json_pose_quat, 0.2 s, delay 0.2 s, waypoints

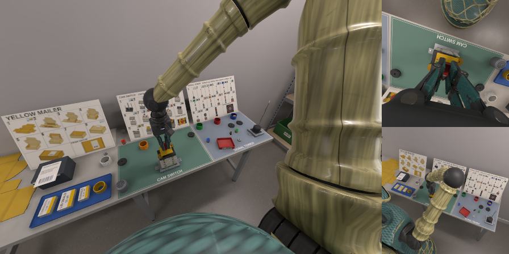R 544 -57 179, -1 1 -100, -5 100 1, 12. Base. Camera 128 -30 637, 70 -27 -66, -36 -93 0
{"arm": {"position": [0.544, -0.057, 0.179], "rotation": [0.004, 0.027, -1.000, -0.004], "gripper": 0.012}, "base": [0.000, 0.000, 0.000]}

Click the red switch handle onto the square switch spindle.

{"arm": {"position": [0.544, -0.057, 0.175], "rotation": [0.000, 0.023, -1.000, -0.002], "gripper": 0.000}}
